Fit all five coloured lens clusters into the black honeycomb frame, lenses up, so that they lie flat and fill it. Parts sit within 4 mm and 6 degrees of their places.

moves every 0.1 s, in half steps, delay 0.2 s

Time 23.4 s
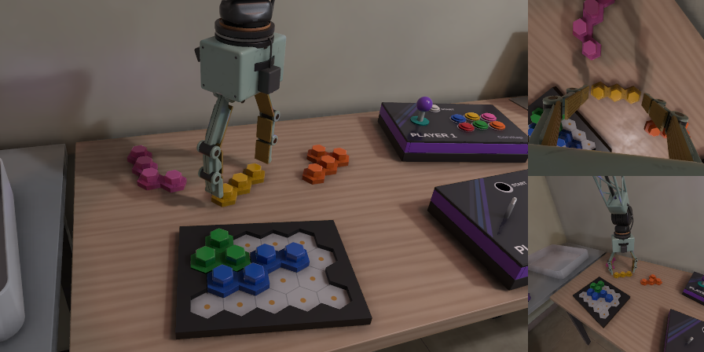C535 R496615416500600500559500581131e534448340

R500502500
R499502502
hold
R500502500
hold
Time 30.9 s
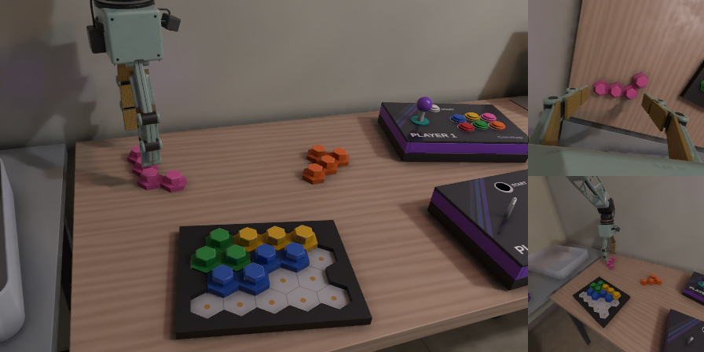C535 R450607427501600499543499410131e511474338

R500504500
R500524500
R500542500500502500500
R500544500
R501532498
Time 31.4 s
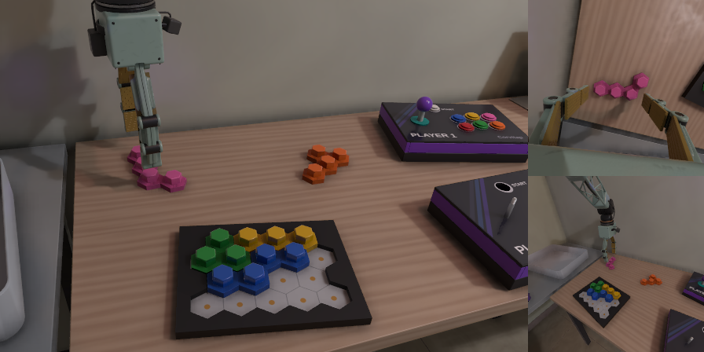C535 R450610426500600500543500410131e510477339

R500518500
R500510500502500501478
R500506500
hold
hold
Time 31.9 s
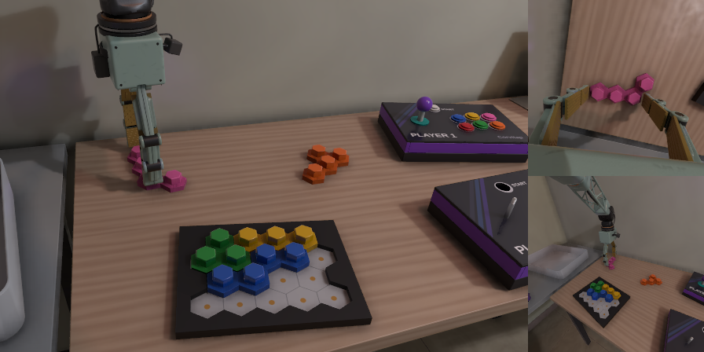C535 R450617426500600500542500409128e510479339

hold
hold
R500474500500500500493
R503448495500498500504
R517430471500490500500
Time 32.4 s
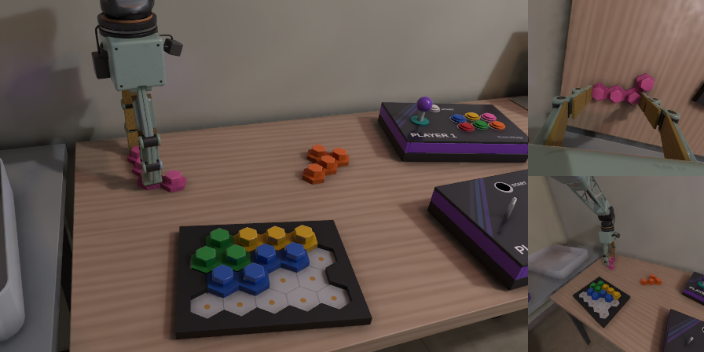C535 R450616426500600500542500409114e510478339

R533442443498478499500
R548462422497468498500
R554484411497462498500
R556500408495458497500
R557500406496458495500
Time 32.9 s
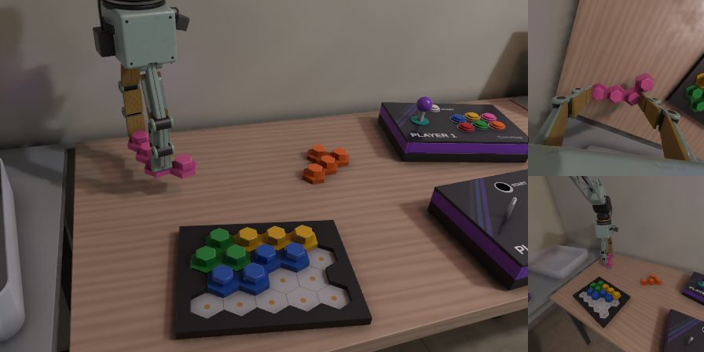C535 R458603413499600502559503419114e515449330

R557500406496458495500
R557500406495458497500
R556500408493458496500
R556502408493458496500
R556502408496458495500
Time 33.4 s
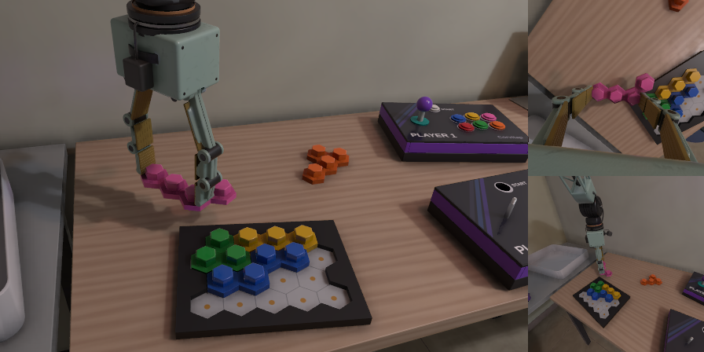C535 R474603387498600503586503449114e521429320

R556500408496458495500
R556500408496458495500
R558502409495458497500
R557508410495460497500
R552516415495462497500
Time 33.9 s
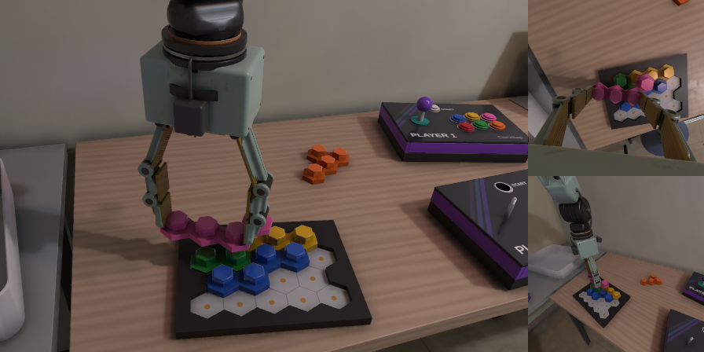C535 R489603362499600502599501488114e525415311

R534530441495474497500
R518538473
R506534494495498497500
R500520500
R499506502
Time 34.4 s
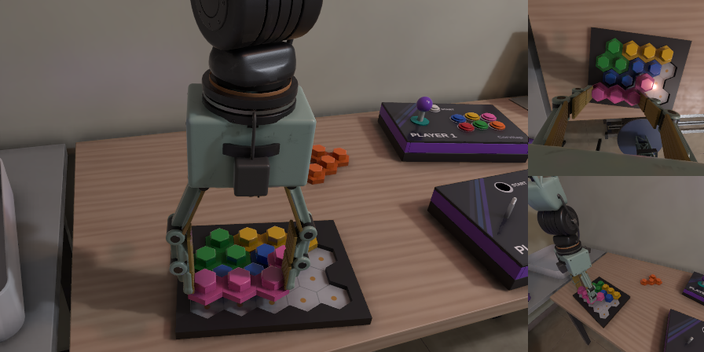C535 R499610346500600500599500511114e525416311

R499504502503500499500
hold
hold
hold
R500502500
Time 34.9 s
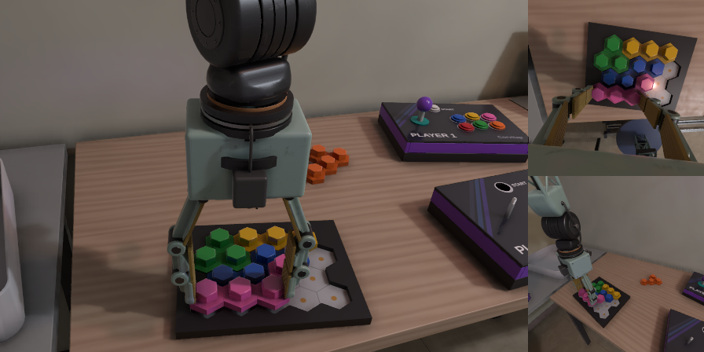C535 R499611346500600500599500512114e524417312

R502506501
R502508501
R500510500
R500512500
R500512500
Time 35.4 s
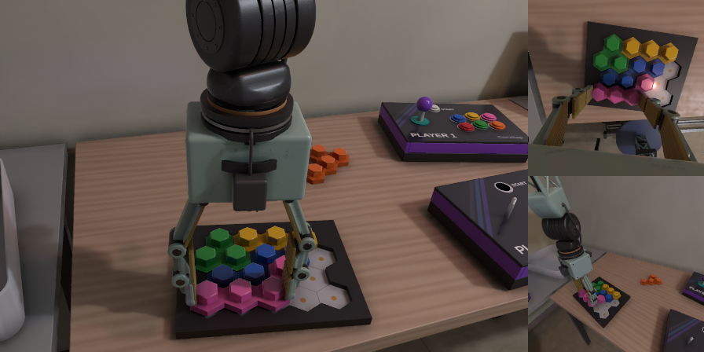C535 R499613347500600500599500512114e524418313

R500508500
hold
hold
R500502500500498500510
hold
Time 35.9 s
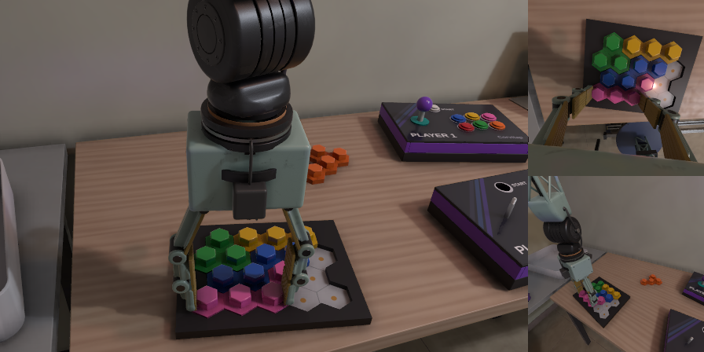C535 R499615347500600500599500512114e523419313

hold
hold
hold
hold
R500472500
